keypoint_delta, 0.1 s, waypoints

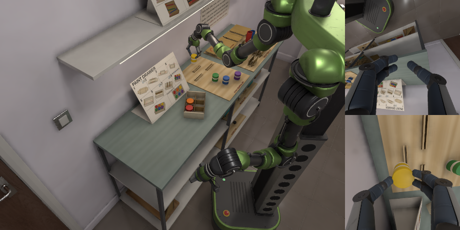R 141 1059 1586, 4 100 -3, 81 -5 -59, 38, tips 0 -27 144, 12 28 146, -12 27 146. L 102 986 535, -12 93 36, -90 5 -44, 20, tips 0 19 145, 12 -18 147, -12 -18 147. Base. Camera 2062, -1 74 68, 100 2 0

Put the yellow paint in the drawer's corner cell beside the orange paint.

R494495368508500480498501527t500524491i500479494m500481494 L500500500496500498504500502t500502500i500500501m500500500 B500500500
